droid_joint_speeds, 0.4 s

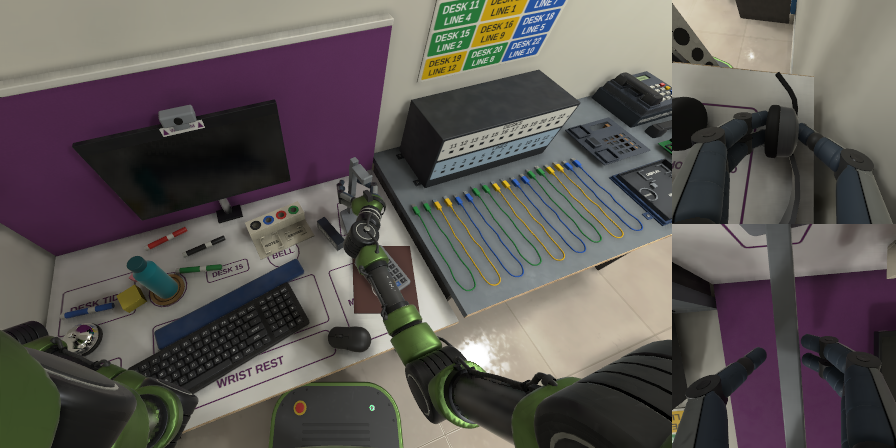R joints -22 8 82 -74 -42 -22, 707 -46 881, 90 36 -26, -37 93 0, 38, tips 0 -28 145, 12 27 147, -12 27 146. L joints 70 8 86 -51 -81 -151, 80 646 784, -57 -21 -79, -35 94 0, 25, tips 0 19 145, 12 -23 146, -12 -23 146. Torso joints 605. Base. Head 0 57. Camera 103 2 1597, 54 0 -84, 0 -100 0

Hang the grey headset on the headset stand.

[0.13, -0.18, 0.23, 0.28, 0.34, -0.34, 0.70, 0.000, 0.000, 0.000, 0.000, 0.000, 0.000, 0.000, 0.000, 0.000, 0.00, 0.00, -0.01, 0.00, 0.00, 0.00, 0.92, 0.000, 0.003, 0.002, 0.000, 0.000, 0.000, 0.000, 0.000, 0.000, 0.000, 0.000, 0.000, 0.000, 0.00, 0.00]
